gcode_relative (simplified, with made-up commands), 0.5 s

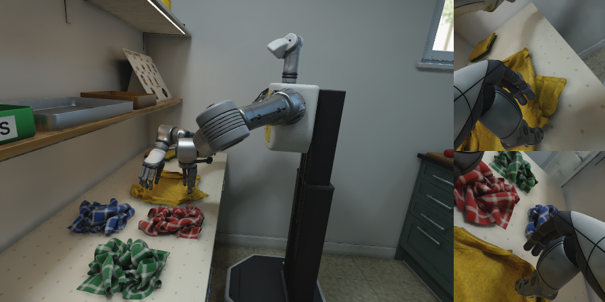R 607 184 876, 11 4 -99, 17 98 6, 48, tips 13 19 134, 25 82 135, 6 83 136, -11 83 132. L 444 180 875, 0 -4 -100, -17 98 -4, 46, tips 13 -19 134, 25 -82 135, 6 -82 135, -11 -82 131. Base. Camera 244 1160 1313, 6 -96 -26, -99 -8 7

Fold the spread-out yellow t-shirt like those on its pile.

T1 G91 G1 X-2.8 Y-1.8 Z2.1 A-0.1 B-0.3 C0.0 S47.5
T2 G91 G1 X-3.0 Y-2.2 Z1.6 A0.1 B-0.3 C0.0 S46.4
M100 (base) -82.9 -44.9 0.0
